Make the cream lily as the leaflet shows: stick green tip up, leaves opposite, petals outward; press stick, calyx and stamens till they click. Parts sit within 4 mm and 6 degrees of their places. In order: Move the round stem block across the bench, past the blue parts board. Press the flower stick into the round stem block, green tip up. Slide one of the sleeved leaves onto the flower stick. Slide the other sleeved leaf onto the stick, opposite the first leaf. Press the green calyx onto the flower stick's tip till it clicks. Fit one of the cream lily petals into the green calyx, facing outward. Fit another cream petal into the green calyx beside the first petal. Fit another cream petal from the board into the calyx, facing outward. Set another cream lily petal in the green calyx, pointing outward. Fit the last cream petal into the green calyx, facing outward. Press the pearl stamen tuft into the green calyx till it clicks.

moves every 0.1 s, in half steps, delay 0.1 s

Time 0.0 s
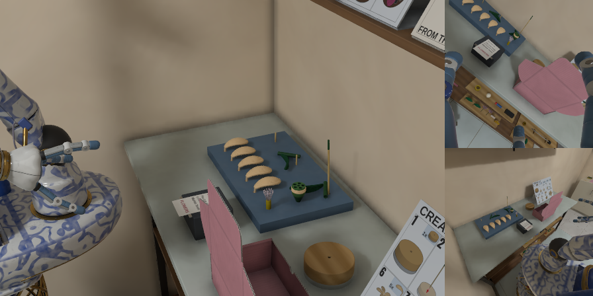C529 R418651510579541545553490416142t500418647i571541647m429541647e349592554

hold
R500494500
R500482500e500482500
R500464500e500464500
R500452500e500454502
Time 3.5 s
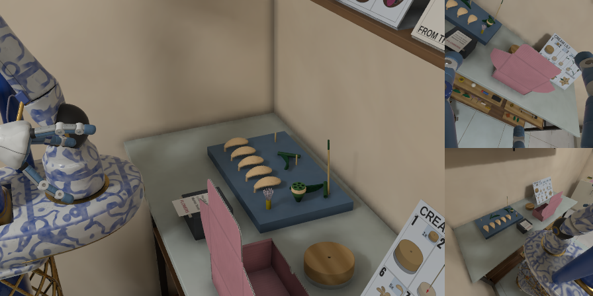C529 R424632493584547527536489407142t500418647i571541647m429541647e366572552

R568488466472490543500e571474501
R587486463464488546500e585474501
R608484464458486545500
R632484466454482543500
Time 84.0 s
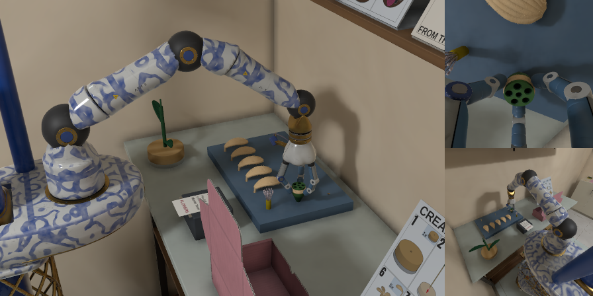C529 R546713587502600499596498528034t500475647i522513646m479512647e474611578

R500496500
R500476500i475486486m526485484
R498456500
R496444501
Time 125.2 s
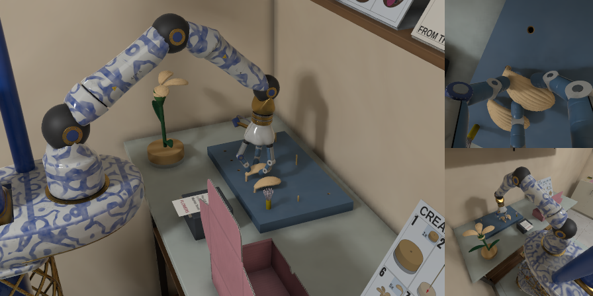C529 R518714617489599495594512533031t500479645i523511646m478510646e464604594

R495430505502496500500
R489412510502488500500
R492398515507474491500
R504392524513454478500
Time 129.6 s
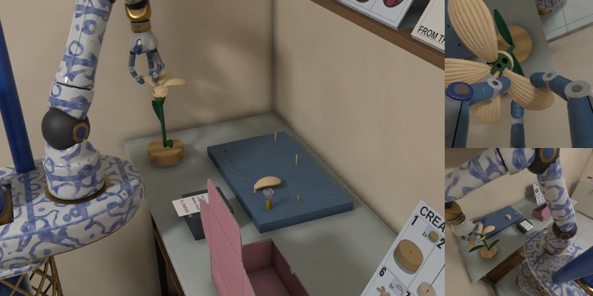C529 R438663673508600495418509556031t500479645i523511646m478510646e424577599

hold
R502500498t500499500i494499498m506499498
R504500497t500494501i499502500m500502500
R504500497t500489502i504505501m495506501
R504500497t500488502i506506501m493507501
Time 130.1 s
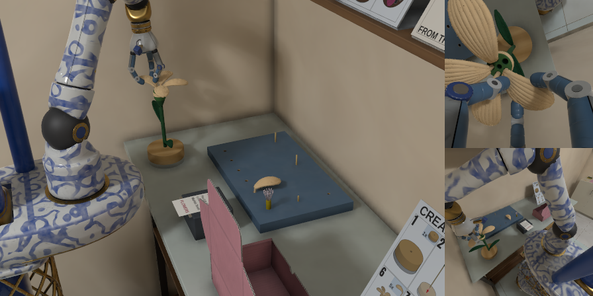C529 R438663672508600495418509556033t500478645i524511646m478510646e424577598

R504496497i506505500m493506500
R502490500i503502500m496503500
R500480500t500499500m499501500
R500472500
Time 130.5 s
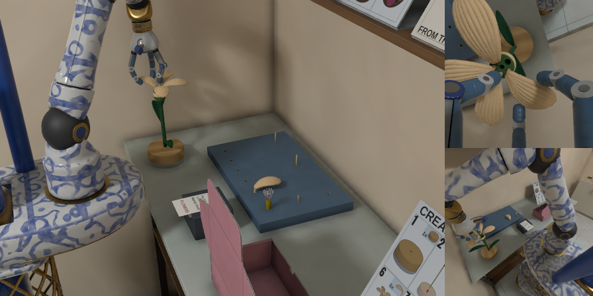C529 R439662672508600495418509556052t500466647i529517646m471517647e424577598

R498460500
R496454503500502500500
R499460504498520500500
R507472507498542500500
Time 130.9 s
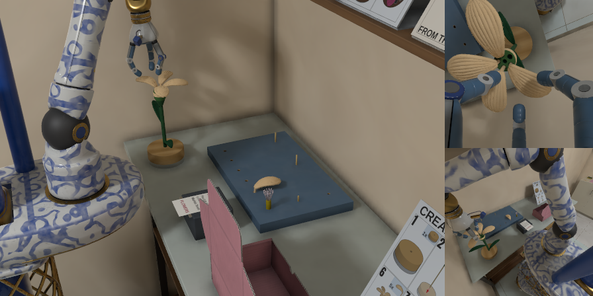C529 R439654672508600495418509556052t500466647i529517647m471517647e423575596

R515484508496560501500
R519492507496570499500
R519496507496574499500
R521498507495574497500
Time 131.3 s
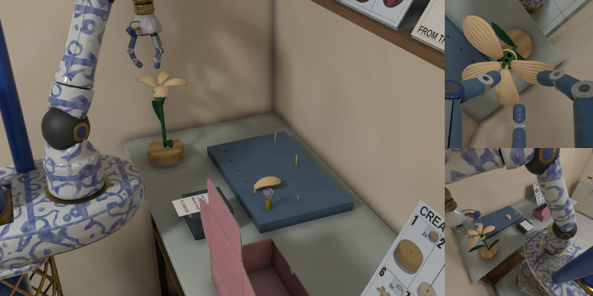C529 R441650673505599491446510584052t500466647i529517647m471517647e423577600

R521500507493574497500
R521500507493574495500
R521502507493572495500
R521506507493566495500
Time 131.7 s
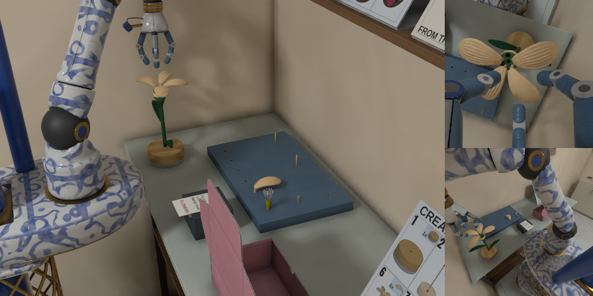C529 R445650675500599487498513599052t500466647i529517647m471517647e425581605

R517518506495542497500
R511526504
R504520501
R502508500
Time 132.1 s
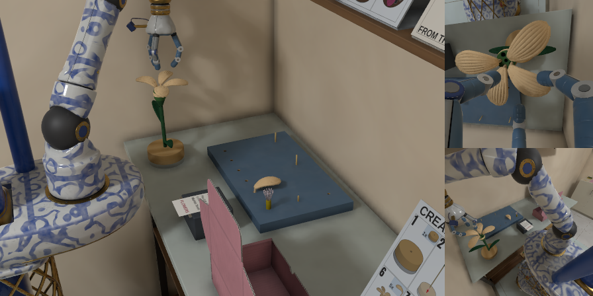C529 R449653676498599484529516594052t500466647i529517647m471517647e426584609

R502500500500500500500
hold
R500500500
R500502498
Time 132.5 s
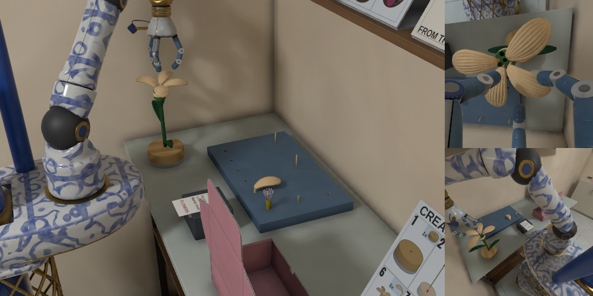C529 R449654676498599484529516594052t500466647i529517647m471517647e426585609

R499514494507496505500
R501528492511492508500
R503532491509494507500
R501528496
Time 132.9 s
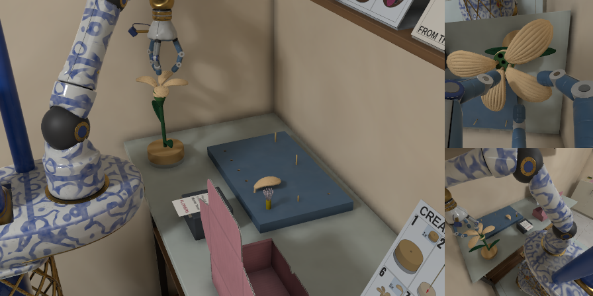C529 R449657675495599488526513596052t500466647i529517647m471517647e427583607

R500516500
R500506500
hold
hold
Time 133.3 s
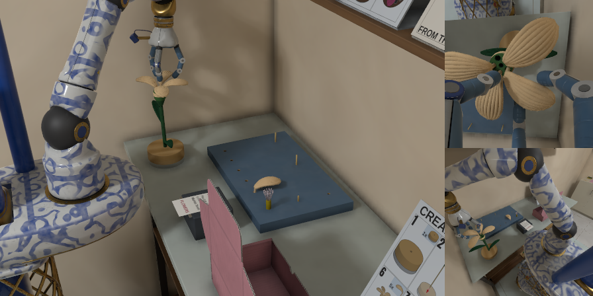C529 R449661675494599489525512596052t500466647i529517647m471517647e428583606

Rt500504500i498499500m503498500
Rt500506500i496498500m504497500
Rt500506500i496498500m504497500
Rt500506500i496497500m505497500
Ri496497500m505497500
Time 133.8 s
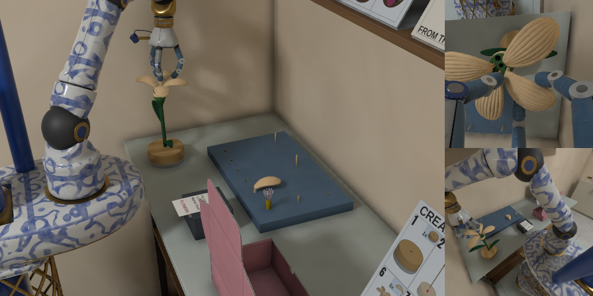C529 R449661675494599489525512596043t500471647i526515646m474515647e428583606

Ri496497500
Rt500503499i497499499m503498499
Rt500501500i497499500
R500498498502500500500i496499500
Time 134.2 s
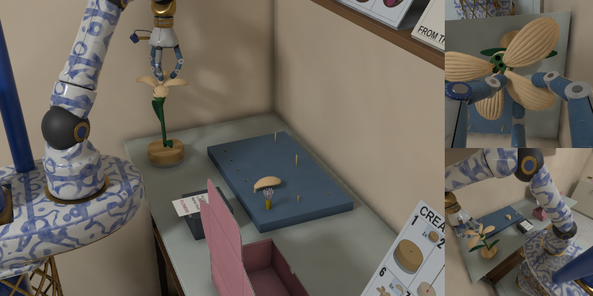C529 R449661675494599489525512596035t500476647i524513647m477513647e428583606

R498498498504502497500t500499500
R497498496505502493500i495499499m503500500
R497498496505504491500
R497498494505504491500m504500499
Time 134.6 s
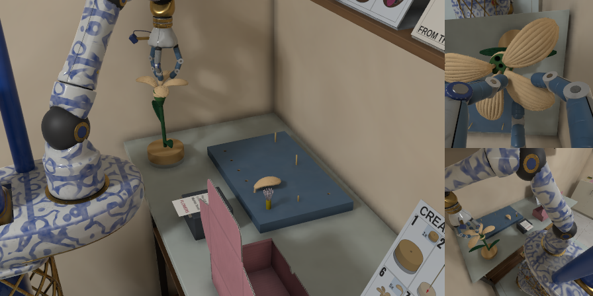C529 R449661675495599491526510596035t500476647i523513647m477512647e427582605

R497502496505504493500i495499499m505500499
R498504498505502495500i495499498
R498508498i494499498m506500498
R500510498
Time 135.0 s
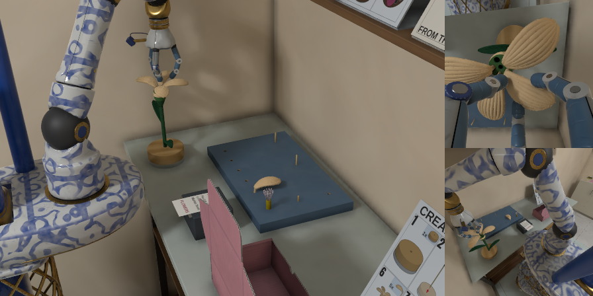C529 R449662674501600495528504596035t500476647i523512647m477512647e424579602

R500508500
Ri494499498m507499498
hold
hold
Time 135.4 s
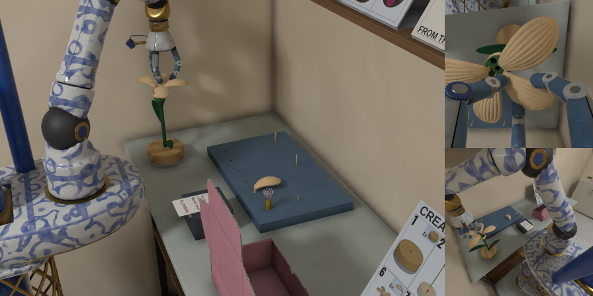C529 R448663674501600496528504596034t500476647i522512647m477512647e424579602

R500500498t500494500i499503498m502503498
R499500496t500488500i505506499m496506499
R499500496t500488500i509508499m492508499
R499500496i509507499m491507499
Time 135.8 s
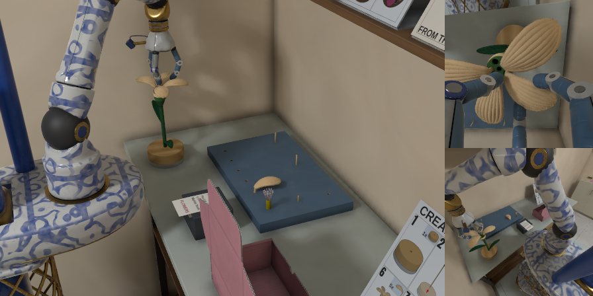C529 R448663674501600496528504596045t500467647i525516646m475516646e424579602

R499496496i507503500m493502500
R499490496i503500501
R500480498m499498501
R500470498i500499501
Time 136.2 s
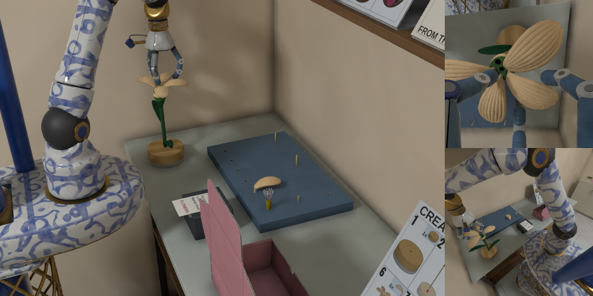C529 R448662673501600496528504596060t500462647i533520646m467520646e424579601

R504452499
R518440497500502500500
R553452486506510497500
R589476474515518494500
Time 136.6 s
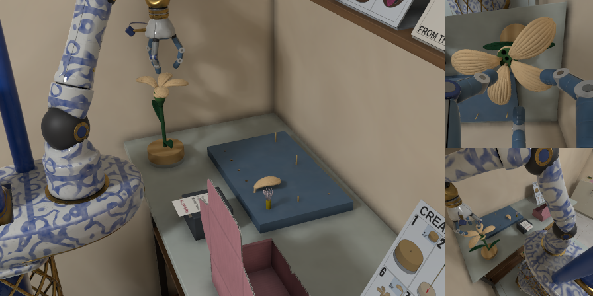C529 R451652672501600496530503595059t500462647i533519647m467519646e424577600

R615496471526522486500
R623508473537526478500
R623516471541528474500
R622520463540528472500
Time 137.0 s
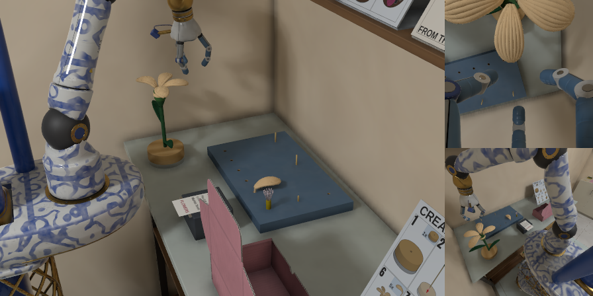C529 R475651668513598516544480587059t500462647i533519647m467519646e426574591

R616526454536526472500
R607532443531526475500
R597540431521528481500
R589546422512528488500
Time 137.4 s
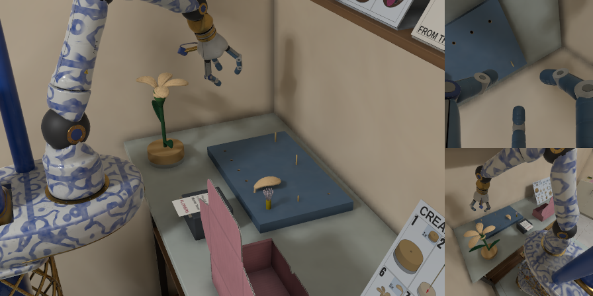C529 R497656660531589533552455572059t500462647i533519647m467519646e426571583

R580552413504528497500
R571558406497528507500
R560564398490528516500
R551568393483528525500
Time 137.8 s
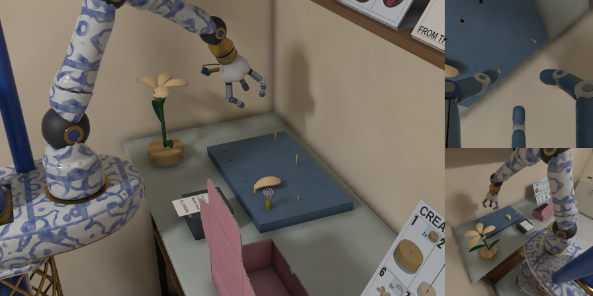C529 R516668639539588528567452557059t500462647i533519647m467519646e433573581

R538570391479528536500e561538513
R528570393478528542500
R517572396477528548500
R508576406479526550500
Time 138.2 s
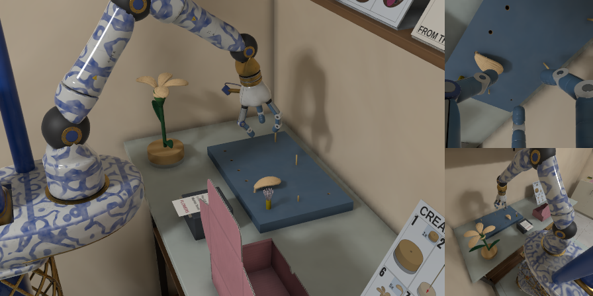C529 R523683616518598508586480547059t500462647i533519647m467519646e445581583

R501588429482522543500
R495596454487518532500
R493586479492510517500
R497568492
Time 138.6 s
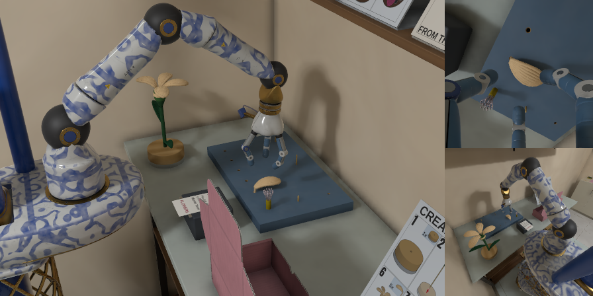C529 R523702602490599495594511533059t500462647i533519647m467519646e462596585

R498538498
hold
hold
hold
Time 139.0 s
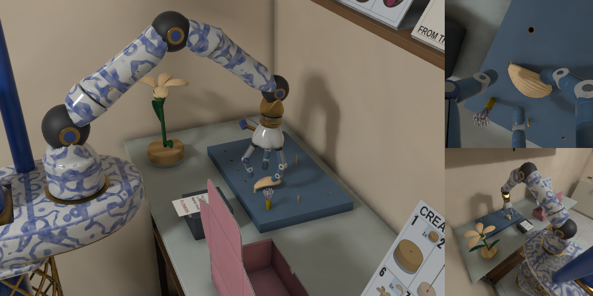C529 R523709602490599495594512533059t500462647i533519647m467519646e466601586

R500516500t500501500i499499500m501500500
R500530500502502500500t500504499i495497499m505497499
R500536500t500502500i498499500m502499500
R500530500502500500500t500502500i498499500m502499500
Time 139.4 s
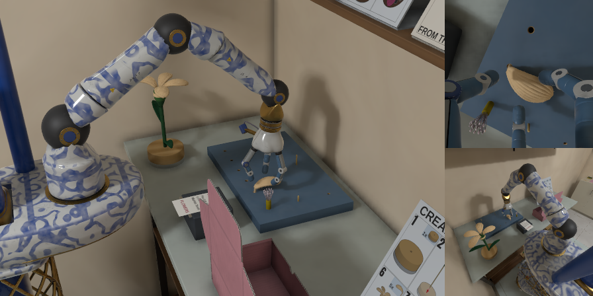C529 R523713602490599496594511533054t500464646i530518646m470518646e467602586

R500518500t500505499i494496499m506497499
Rt500501500i499499500m501499500
Rt500504500i495497499m505497499
Rt500499501i502501501m497501501
Rt500501501i499499501m501500501
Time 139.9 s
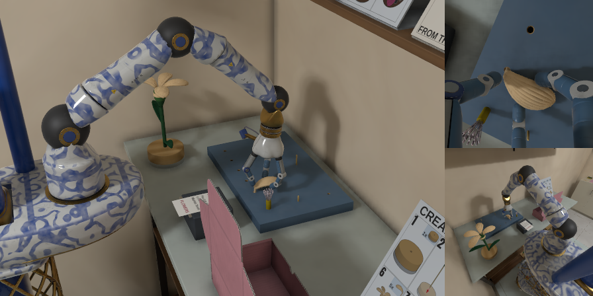C529 R523717602490599496594511533045t500468646i526515646m474515646e468605586

Rt500504501i497498501m503498501
Rt500505500
Rt500506500i495497500m504497500
Rt500503499i496498499m503498499
Rt500505498i493496497m507496497
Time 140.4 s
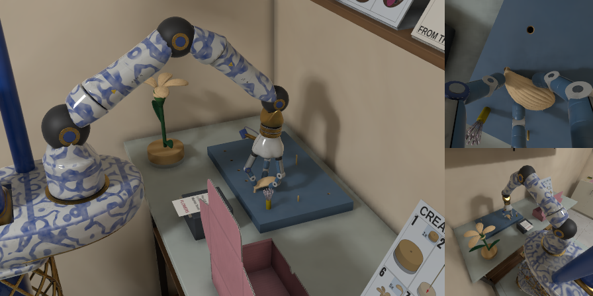C529 R523717602490599496594511533038t500473647i524513647m476514647e468605586

R500496500t500505498i493496497
R502478500t500505498i492497497m508497497
R502456502
R502444502t500501500m507498498
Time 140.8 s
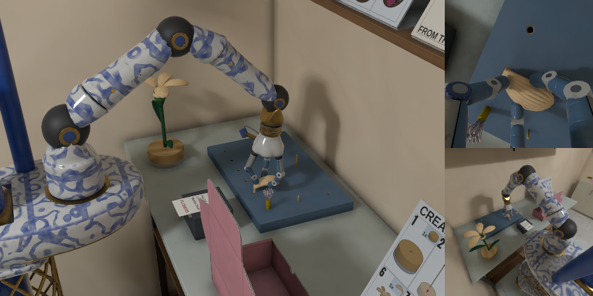C529 R523715602490599496594511533031t500479645i522511646m477511646e468604586

R498440502
R493426505500492500500
R487412510502480500500
R486404512506454497500i493498498
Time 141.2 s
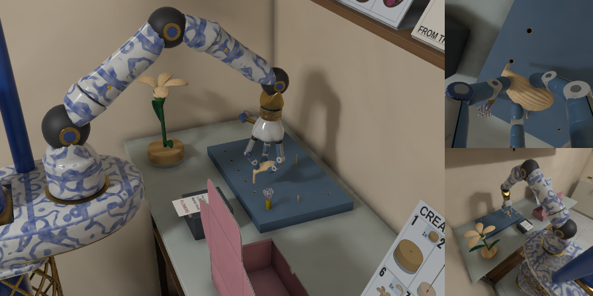C529 R522702602490599496593511535031t500480645i522510646m477510646e463597584

R490402514509432495500
R490404516511420490500
R489406520510418486500
R484408527510418484500
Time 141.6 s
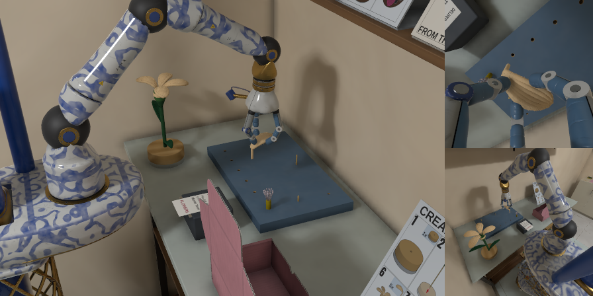C529 R520681605496600498570504571030t500480645i522510646m477510646e454586579

R477410534508418485500
R467416539506418483500
R458424545504418483500
R447434550502418486500
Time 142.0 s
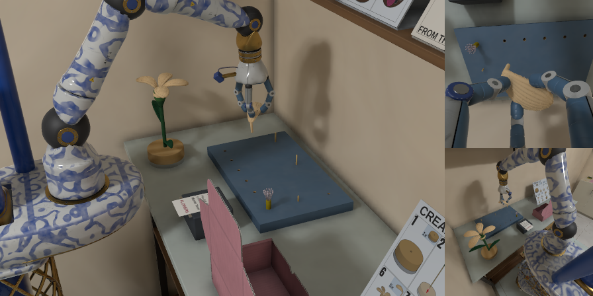C529 R515662612508600504517495598030t500480645i522510646m477510646e442576574

R440444556500418486500
R430458557498418486500
R424466560496418488500
R420472561495420491500
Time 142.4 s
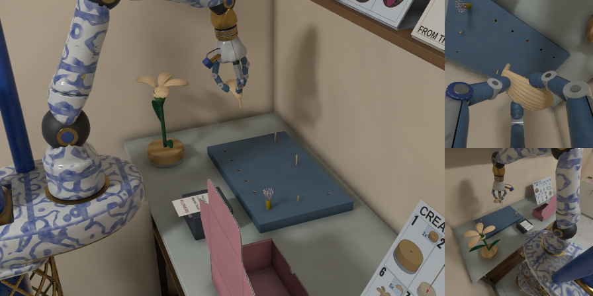C529 R503650624515598510458497591030t500480645i522510646m477510646e430570571

R416478559493420493500
R411480556493418495500
R411480554491418495500
R409482552490420498500
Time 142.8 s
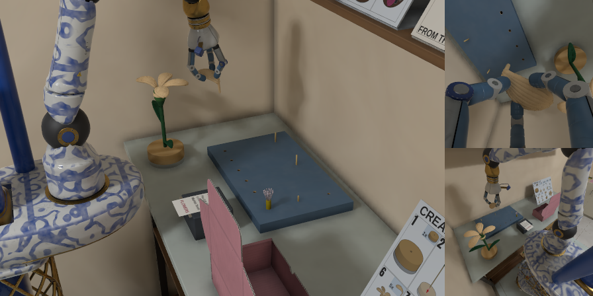C529 R485645636515598513415506552030t500480645i522510646m477510646e421567571

R409486552488420498500
R408490550486418500500
R408494546486418500500
R408496546486418500500
